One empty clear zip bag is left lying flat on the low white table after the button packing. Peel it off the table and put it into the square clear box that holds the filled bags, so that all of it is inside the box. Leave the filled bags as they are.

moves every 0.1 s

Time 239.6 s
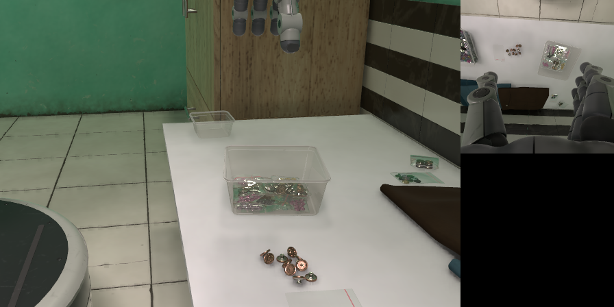C520 R514519434500600500483500599152t500408676i530590678m500590678r470590678e431403407

Rt500501500i500499500m500499500r500499500
R501502497500504500500t500509500i500491500m500491500r500491500
R502505492500510500500t500512500i500488500m500488500r500488500
R503507488500513500500t500511499i500489499m500489499r500489499
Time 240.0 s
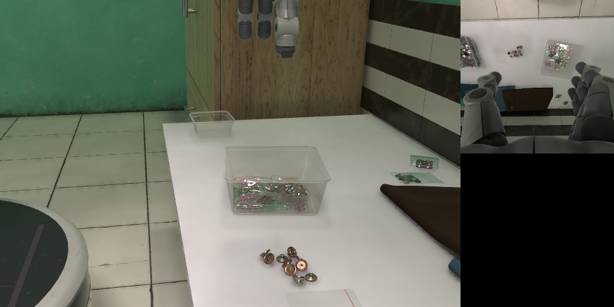C520 R514521432500600500493500600139t500417677i530580679m500580679r470580679e431404407

R504509486500514500500t500508499i500490499m500490499r500490499
R505511484500515500500t500507500i500489500m500489500r500489500
R505513481500516500500t500506500i500488500m500488500r500488500
R506514478500516500500t500507500i500488500m500488500r500488500
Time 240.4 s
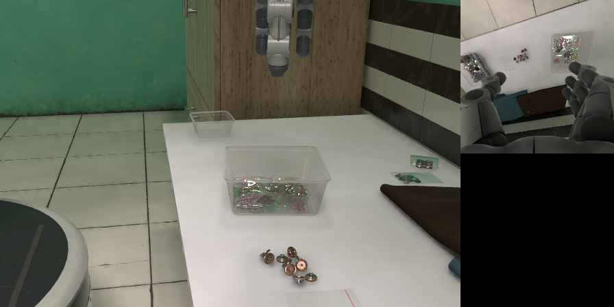C520 R516526424500600500517500599118t500425676i530566678m500566678r470566678e434405406

R507515476500516500500t500507499i500488500m500488500r500488500
R507517475500517500500t500508499i500488500m500488500r500488500
R507518475500517499500t500509499i500488500m500488500r500488500
R507518475500517499500t500510500i500488500m500488500r500488500
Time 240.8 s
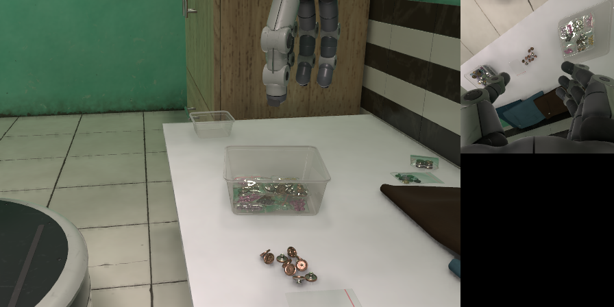C520 R520534413500600500542500591094t500434676i530552678m500552678r470552678e438409403

R507519475500518500500t500510500i500488500m500488500r500488500
R506520476500518500500t500511500i500488500m500488500r500488500
R506520476499517499500t500511500i500488500m500488500r500488500
R507520476499518499500t500511500i500495500m500495500r500495500
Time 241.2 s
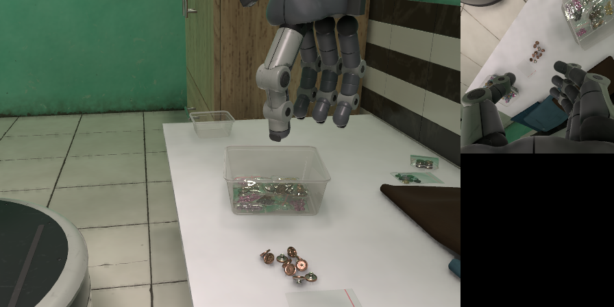C520 R523543402500600500566500575069t500446676i530538678m500538678r470538678e443413400

R507521477500518500500t500512500i500495500m500495500r500495500
R506523478500517500500t500512500i500496500m500496500r500496500
R506523478500517499500t500512500
R505524480500517499500t500501500i500499500m500499500r500499500
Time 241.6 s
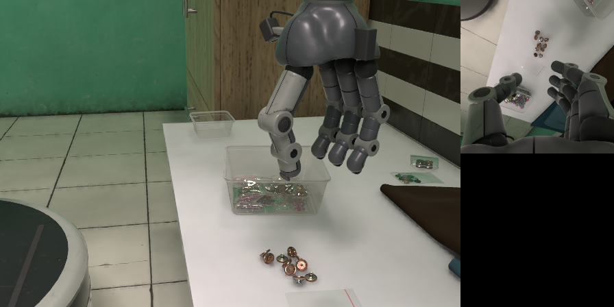C520 R525553392500600500584500555052t500459676i530534678m500534678r470534678e449419397

R505524481500517500500t500506499i500496499m500496499r500496499
R504524485500516500500t500504500i500499500m500499500r500499500
R503523487499516499500
R503521491499516499500t500502500i500499500m500499500r500499500
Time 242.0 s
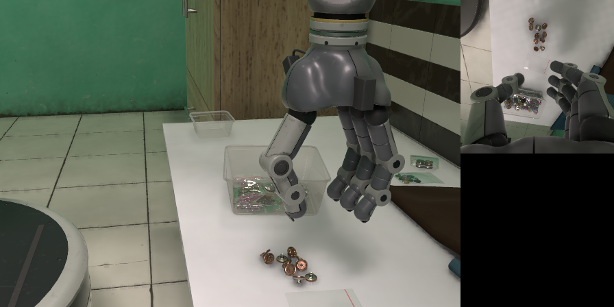C520 R527563386500600500595500531047t500462676i530533678m500533678r470533678e455426395

R502519494500515500500t500508498i500496499m500496499r500496499
R501517496500515500500t500502500i500501500m500501500r500501500
R501514498500514499500
R500509499500510499500
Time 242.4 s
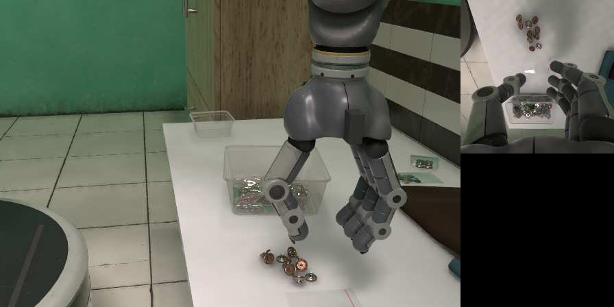C520 R527570384500600500599500512044t500465675i530532678m500532678r470532678e459431396

hold
R500500501
hold
hold
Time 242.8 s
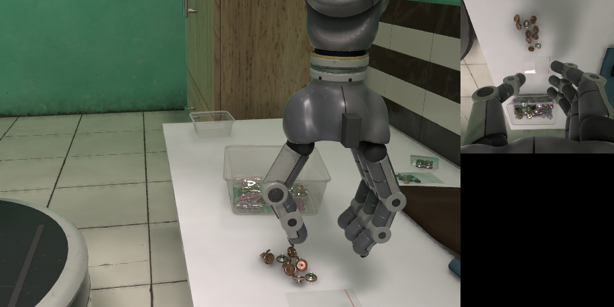C520 R527571384500600500600500508045t500465676i530533678m500533678r470533678e459431396

R501505498
R502512495
R503520494
R503526495
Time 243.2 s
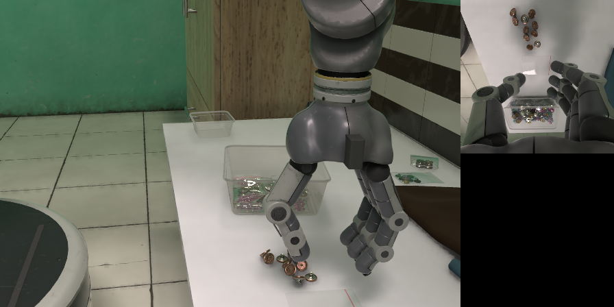C520 R529578382500600500600500508045t500465676i530533678m500533678r470533678e462435395

R502528496
R500527498
R501523499
R500519500
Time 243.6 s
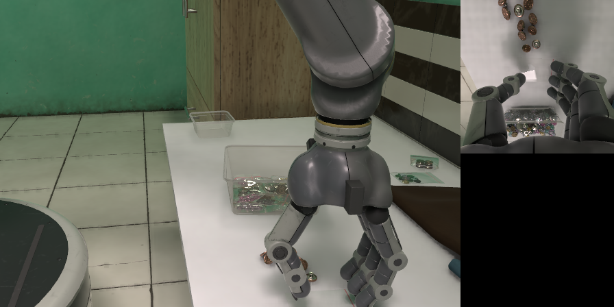C520 R529588382500600500600500508045t500465676i530533678m500533678r470533678e466443393

R500515500
R500510500
R500506500
hold
hold
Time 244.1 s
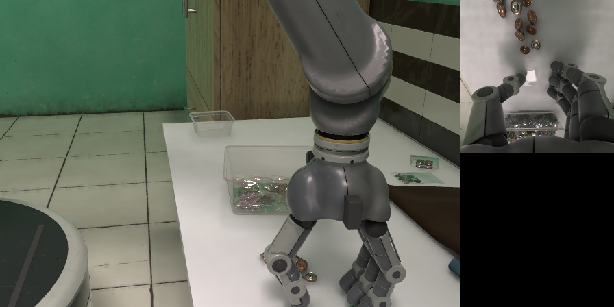C520 R529592382500600500600500508045t500464676i530533678m500533678r470533678e468446393

Rt500504500i500496500m500496500r500496500
hold
Ri500496500r500495500
Rt500504500i500496500m500496500r500496500
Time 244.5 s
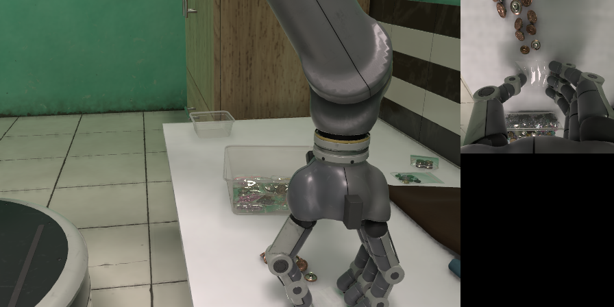C520 R529592382500600500600500508040t500467675i530530678m500530677r470530678e468446393

Rt500504500i500496500r500496500
Rm500496500r500496500
Rt500504501i500496501m500497501r500496501
Rm500497501r500496501
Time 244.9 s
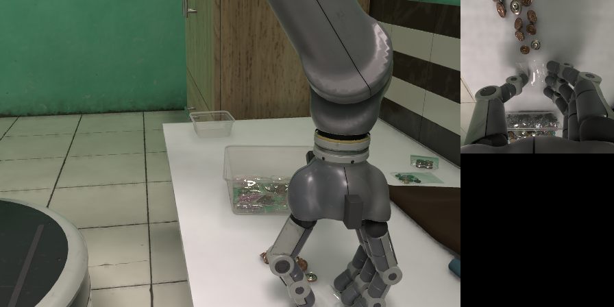C520 R529592382500600500600500508031t500471676i530525678m500526678r470525678e468446393

Rt500504500i500496500m500496500r500495500
R498504500t500505500i500495500m500495500r500494500
Rt500505500i500495500m500495500r500494500
Ri500496500m500496500r500494500
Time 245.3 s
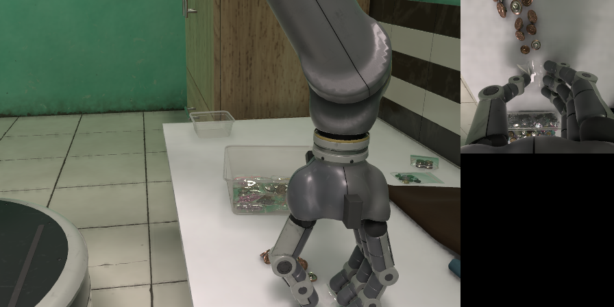C520 R529592382500600500600500508022t500476676i530520678m500521678r470520678e468446393

Rt500504500i500495500m500496500r500494499
R499504500t500504500i500495500m500496500r500494499
Rt500504500m500496500r500495500
Ri500496500m500496500r500496500
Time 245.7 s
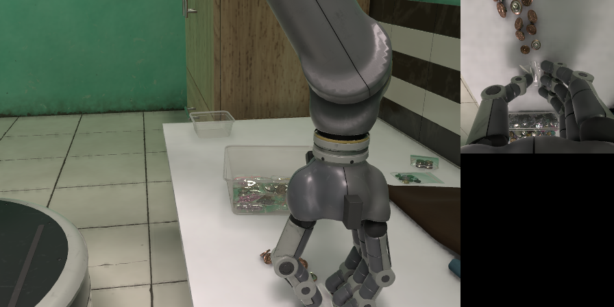C520 R529592381500600500600500508012t500480675i530514678m500516678r470513678e468446393

Rt500503501i500496501m500496501r500496501
Rt500503501i500496501m500496501r500495500
Rt500503501i500496500m500496500r500495500
Rt500504500i500495500m500495500r500494500
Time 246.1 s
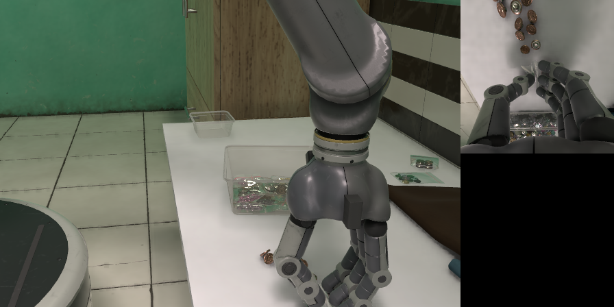C520 R529592381500600500600500508004t500484675i530509678m500511678r470508678e468446393

Rt500504500i500495500m500495500r500495500
Rt500504500i500495500m500496500r500495500
Rt500504501i500496500m500495500
Rt500499500i500497500m500495500
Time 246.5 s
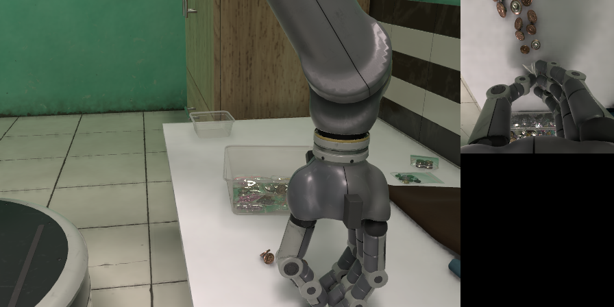C520 R529592381500600500600500508000t500486676i530505678m500508678r470503678e468446393

Rt500504499i500498499m500497499r500497499
Rt500512495i500494497m500493497r500494497
Rt500520491i500491496m500489495r500490495
Rt500521490i500491496m500488495
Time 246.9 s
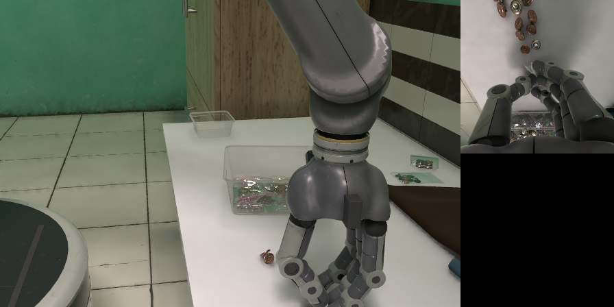C520 R529592381500600500600500508000t500488675i530498675m500508678r470496675e468446393

Rr500494497
R500503500
R500501500
R499497500m500486495
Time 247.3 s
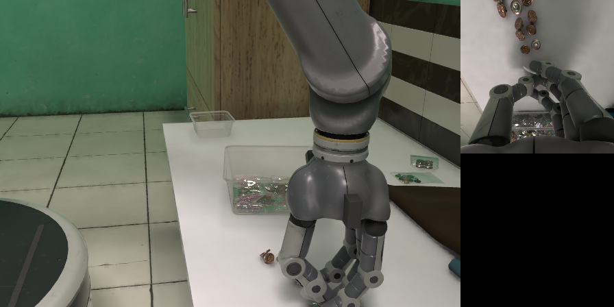C520 R529592381500600500600500508000t500494673i530494673m500510679r470492673e468446393

R499491500m500486494
R500483500i500499500
R500477500m500484493
R500472500
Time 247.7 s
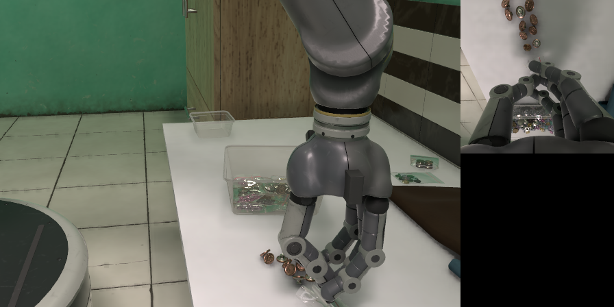C520 R529585382501600500600499508000t500495673i530493673m500511680r470492673e465441393

R500470500
R500471500t500506497i500507502m500489495r500508502
R500476500
R500486500m500488495
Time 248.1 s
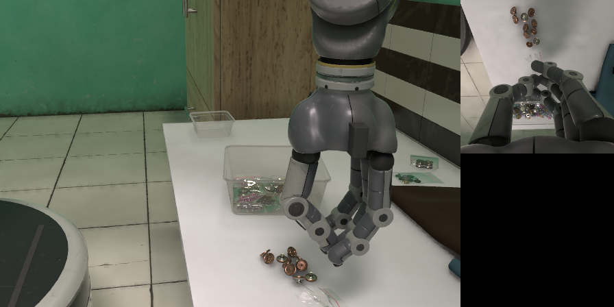C520 R529572381501600500600499508000t500494673i530498675m500511679r470498675e460433395

Rt500508496i500502500m500487495r500502500
Rt500502499i500503501m500491497r500503501
Rt500496501i500505502m500494498r500505502
Rt500495501i500506502m500496498r500506502
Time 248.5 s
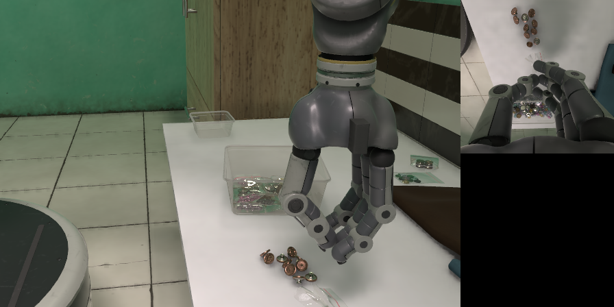C520 R529572381500600500600500508000t500491674i530502676m500511680r470502676e460432395

R500504500500497500500t500490502i500511503m500503499r500511503
R500508501500494500500t500482502i500519502m500510500r500517502
R500509501500493500500t500482501i500517500m500518500r500522501
R500509500500492500500t500483500i500515499m500516499r500519500
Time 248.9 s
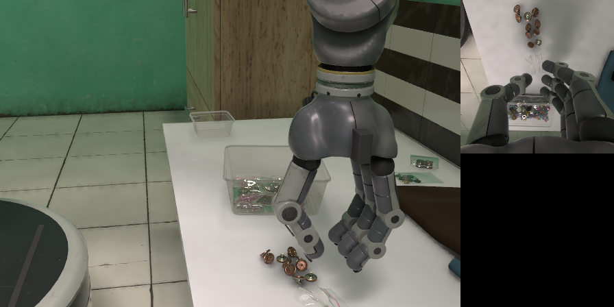C520 R529575382500600500599500517023t500475676i530520678m500522679r470521678e461434394

R500509500500492500500i500512500m500512499r500512500
R500509500500493500500t500494500
R500508501500493500500t500498500
R500509501500493500500m500500501
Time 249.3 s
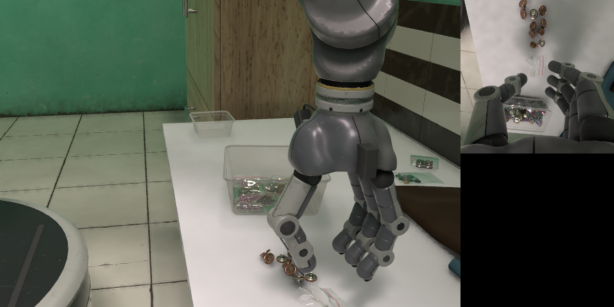C520 R529579382500600500596500528039t500468676i530529678m500530678r470529678e462437392

R499509501500493500500m500499500
R499508500500494500500
R500505500500496500500
hold
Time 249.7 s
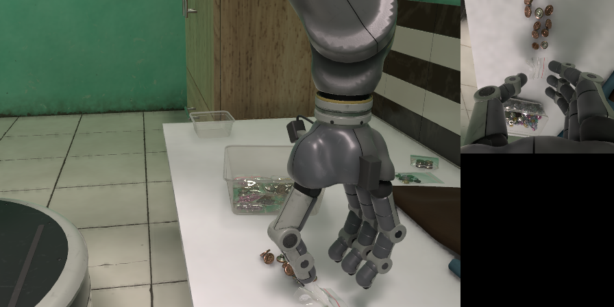C520 R529582382500600500593500536038t500468676i530529678m500529678r470529678e463439391

hold
R500501499
R500508499
R500516500
R500520500
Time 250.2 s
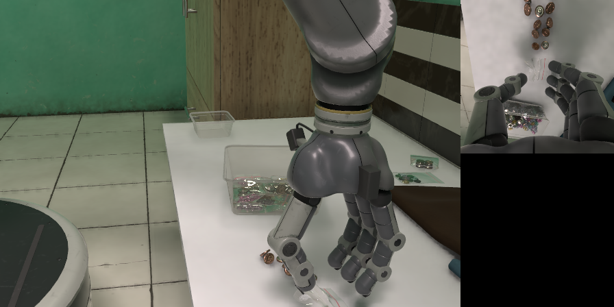C520 R529585382500600500593500536038t500468676i530529678m500529678r470529678e465442391

R500519500
R499515500
R500510500
hold
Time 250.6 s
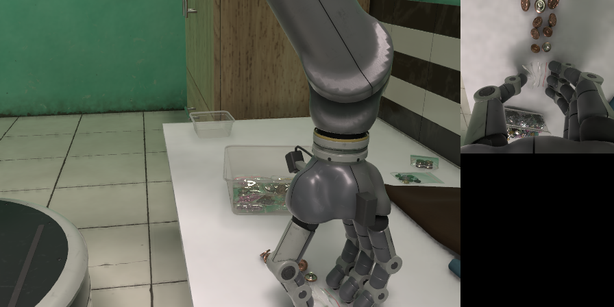C520 R529592382500600500593500536038t500468676i530529678m500529678r470529678e467446390

hold
Rt500503500i500496500m500496500r500497500
Rt500504500r500496500
Ri500495500m500495500
Rt500504500i500495500m500496500r500496500
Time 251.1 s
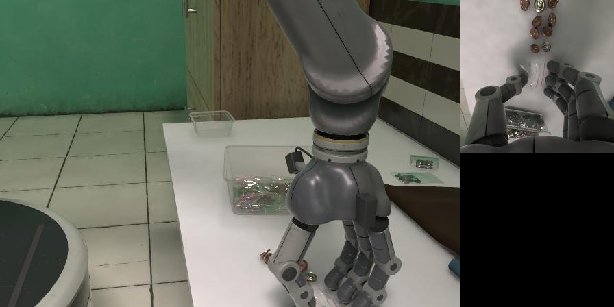C520 R529592382500600500593500536032t500470675i530525678m500525678r470526678e467446390

R500502501t500504500i500495500m500496500r500496500
Rt500504500i500495500m500496500r500496500
Rt500504500i500495500m500496500r500496500
Rt500504500i500495500m500496500r500496500
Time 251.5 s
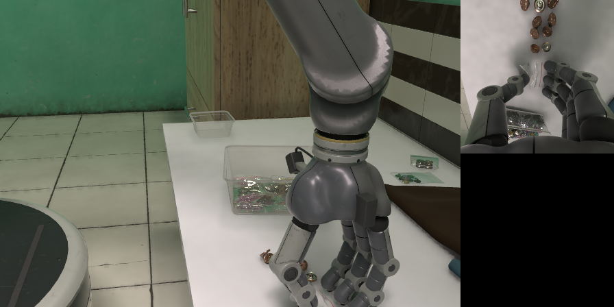C520 R529592382500600500593500536024t500473676i530520678m500521678r470522678e467446390

Rt500504500i500495500m500496500r500496500
Rt500504500i500495500m500496500r500496500
Rt500504500i500495500m500496500r500496500
Rt500504500i500495500m500496500r500496500
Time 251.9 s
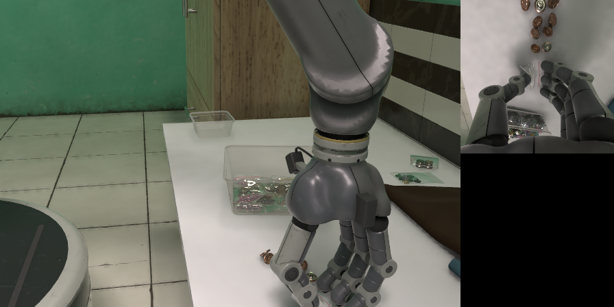C520 R529592382499600500593501536017t500476676i530514678m500516678r470517678e467446391

R500502501500500499500t500501500i500495500m500496500r500496500
Rt500499500i500495500m500496500r500496500
Ri500495500m500496500r500496500
Ri500495500m500496500r500496500
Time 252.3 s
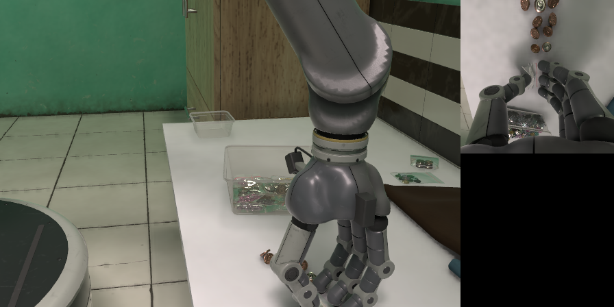C520 R529592382500600500594500535013t500476676i530509678m500512678r470512678e467446391

Ri500495500m500495500r500496500
Ri500495500m500495500r500496500
Rm500495500r500496500
Rm500495500r500496500
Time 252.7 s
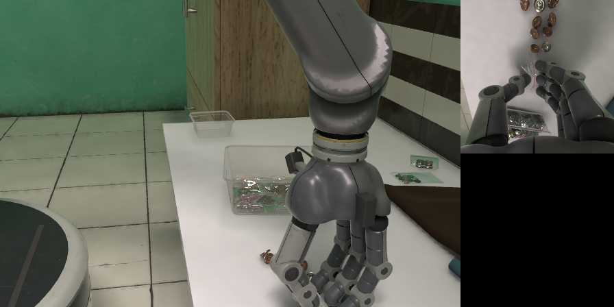C520 R529592382500600500594500535008t500475676i530503678m500507678r470508678e467446391

Rm500496500r500495500
Rm500500499r500501500
Rt500508497i500496498m500497498r500497498
Rt500516494i500492496m500493496r500494496
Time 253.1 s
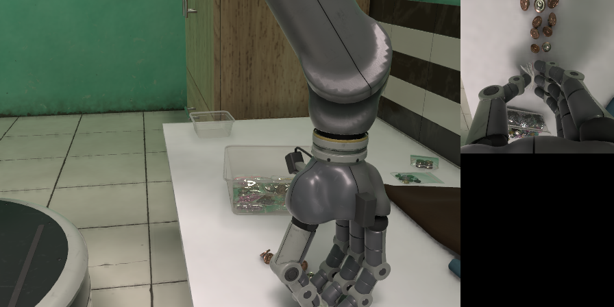C520 R529592382500600500594500535005t500476675i530502678m500504677r470505678e467446391

Rt500521492i500490495m500490496r500490496
Rr500493497
hold
Rr500498499
